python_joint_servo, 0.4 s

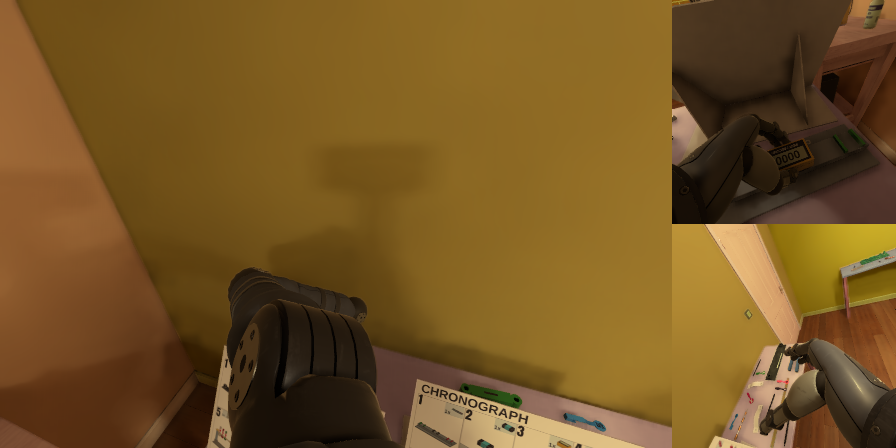R joints 28 54 21 121 73 -87 79, 498 -334 587, 40 76 -50, 86 -51 -8, 96, tips 15 -12 123, 21 106 124, 4 106 125, -13 107 122, -28 104 102. L joints -31 57 0 79 75 -97 -125, 87 530 53, -41 24 -88, 50 87 1, 33, tips 15 -23 124, 24 -71 125, 6 -71 125, -10 -42 56, -22 -42 51. Torso joints 833. Base. Head 77 32. Camera 70 88 807, 19 83 -52, 98 -22 0
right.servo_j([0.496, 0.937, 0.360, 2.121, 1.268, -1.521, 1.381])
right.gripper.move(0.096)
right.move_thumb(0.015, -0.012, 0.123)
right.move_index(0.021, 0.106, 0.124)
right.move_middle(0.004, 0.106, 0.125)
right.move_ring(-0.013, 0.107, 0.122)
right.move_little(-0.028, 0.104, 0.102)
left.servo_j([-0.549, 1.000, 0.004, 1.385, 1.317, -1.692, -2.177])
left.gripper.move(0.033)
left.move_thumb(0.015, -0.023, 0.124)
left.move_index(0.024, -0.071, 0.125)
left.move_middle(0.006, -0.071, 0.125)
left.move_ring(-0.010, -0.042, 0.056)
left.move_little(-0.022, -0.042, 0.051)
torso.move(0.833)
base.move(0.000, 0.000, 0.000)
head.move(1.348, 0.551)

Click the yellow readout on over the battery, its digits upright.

right.servo_j([0.507, 0.940, 0.345, 2.126, 1.263, -1.521, 1.392])
left.servo_j([-0.478, 0.965, -0.054, 1.309, 1.281, -1.677, -2.211])
left.gripper.move(0.018)
left.move_thumb(0.019, -0.059, 0.110)
left.move_index(0.022, -0.051, 0.119)
left.move_middle(0.005, -0.052, 0.118)
left.move_ring(-0.011, -0.043, 0.056)
